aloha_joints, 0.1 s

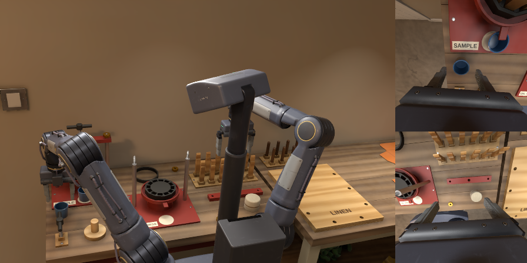R joints -8 8 12 89 -20 91 21, 397 -199 229, 0 0 -100, 0 -100 0, 110. L joints 24 19 4 86 -22 69 -17, 447 421 80, -1 0 -100, -7 -100 0, 70. Torso joints 430. Base. Camera -809 387 988, 83 -30 -46, -31 -95 7
[0.414, 0.337, 0.071, 1.499, -0.381, 1.210, -0.301, 0.64, -0.132, 0.132, 0.216, 1.549, -0.357, 1.587, 0.364, 1.00, 0.430, 0.000, 0.000, 0.000]

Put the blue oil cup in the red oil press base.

[0.416, 0.340, 0.069, 1.507, -0.382, 1.195, -0.300, 0.64, -0.132, 0.132, 0.215, 1.549, -0.357, 1.587, 0.364, 1.00, 0.430, 0.000, 0.000, 0.000]
